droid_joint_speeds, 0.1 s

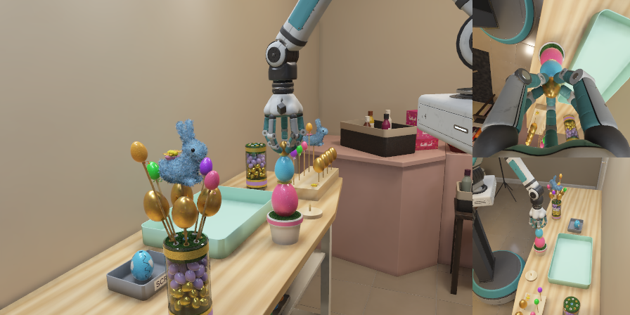R joints 35 30 112 0 39 21, 461 -281 279, -1 1 -100, 55 -83 -1, 27, tips 0 -21 146, 20 -7 146, 13 18 146, -13 17 146, -20 -6 146. Torso joints 827. Base. Camera 462 848 507, 12 -97 -22, -99 -11 -4

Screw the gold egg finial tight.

[0.00, 0.01, 0.02, -0.02, -0.07, 1.24, 0.92, 0.000, 0.000, 0.000, 0.000, 0.000, 0.000, 0.000, 0.000, 0.000, 0.000, 0.000, 0.000, 0.000, 0.000, 0.000, 0.000, 0.000, 0.000, 0.00]
